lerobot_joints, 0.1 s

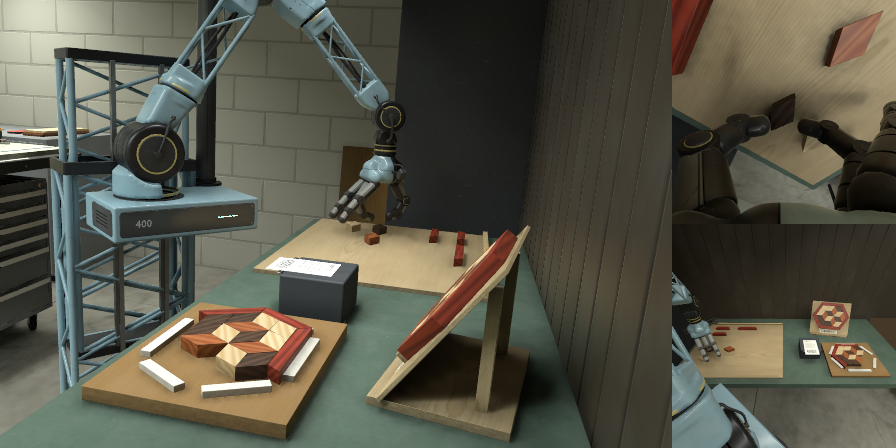R joints -84 28 -19 112 13 42 163, 271 558 46, 0 0 -100, -25 -97 0, 33, tips 0 -29 158, 30 124 157, 0 27 160, -30 125 157. Torso joints 455. Base. Camera 1388 -509 361, -76 62 -21, 62 78 6
{"j1.pos": -84.4, "j2.pos": 27.7, "j3.pos": -18.6, "j4.pos": 112.4, "j5.pos": 12.7, "j6.pos": 42.1, "j7.pos": 162.9, "grip.pos": 22, "thumb_x.pos": 0.0, "thumb_y.pos": -29.1, "thumb_z.pos": 157.9, "index_x.pos": 30.3, "index_y.pos": 124.4, "index_z.pos": 156.8, "middle_x.pos": 0.0, "middle_y.pos": 27.2, "middle_z.pos": 159.8, "ring_x.pos": -30.3, "ring_y.pos": 124.5, "ring_z.pos": 156.9, "t1.pos": 454.7, "forward.pos": 0.0, "left.pos": 0.0, "turn_left.pos": 0.0}

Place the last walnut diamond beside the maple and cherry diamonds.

{"j1.pos": -84.0, "j2.pos": 28.6, "j3.pos": -18.1, "j4.pos": 112.8, "j5.pos": 13.3, "j6.pos": 40.2, "j7.pos": 161.9, "grip.pos": 22, "thumb_x.pos": 0.0, "thumb_y.pos": -29.8, "thumb_z.pos": 158.0, "index_x.pos": 30.3, "index_y.pos": 123.8, "index_z.pos": 157.2, "middle_x.pos": 0.0, "middle_y.pos": 27.3, "middle_z.pos": 159.7, "ring_x.pos": -30.3, "ring_y.pos": 124.2, "ring_z.pos": 157.1, "t1.pos": 454.8, "forward.pos": -0.1, "left.pos": 0.2, "turn_left.pos": 0.0}
